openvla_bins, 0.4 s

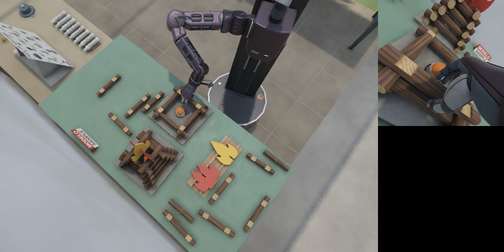R -1 -147 1252, -2 31 95, -69 69 -24, 40, tips 13 13 104, 20 66 106, 5 66 105, -8 34 55, -18 33 50. Base. Camera 1225, 0 -31 -95

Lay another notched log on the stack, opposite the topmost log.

117 114 94 128 132 139 127 128 128 128 128 128 128 128 128 128 128 128 128 128 128 128 128 128 128
